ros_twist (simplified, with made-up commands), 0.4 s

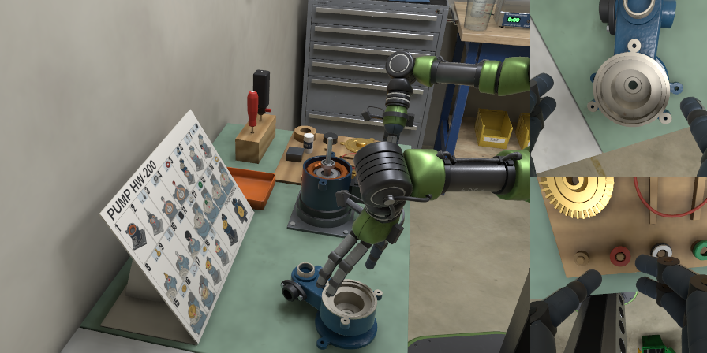R 306 -303 67, 1 0 -100, -33 -94 0, 31, tips 0 -24 146, 12 23 147, -12 23 147. L 532 194 124, 29 -2 -96, -76 -62 -22, 116, tips 0 67 146, 12 -66 147, -12 -66 147. Base. Camera 756 869 740, -9 -85 -52, -100 9 2

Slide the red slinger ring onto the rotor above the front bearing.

right_twist: {linear: {x: -0.001, y: 0.000, z: -0.087}, angular: {x: 0.00, y: 0.00, z: 0.00}}
right_gripper: {position: 0.028}
right_thumb: {thumb_x: 0.000, thumb_y: 0.006, thumb_z: 0.000}
right_index: {index_x: 0.000, index_y: -0.007, index_z: 0.001}
right_middle: {middle_x: 0.000, middle_y: -0.006, middle_z: 0.000}
left_twist: {linear: {x: 0.000, y: 0.000, z: 0.000}, angular: {x: 0.00, y: 0.00, z: 0.00}}
left_gripper: {position: 0.116}
left_thumb: {thumb_x: 0.000, thumb_y: 0.000, thumb_z: 0.000}
left_index: {index_x: 0.000, index_y: 0.000, index_z: 0.000}
left_middle: {middle_x: 0.000, middle_y: 0.000, middle_z: 0.000}
cmd_vel: {linear: {x: 0.000, y: 0.000}, angular: {z: 0.000}}
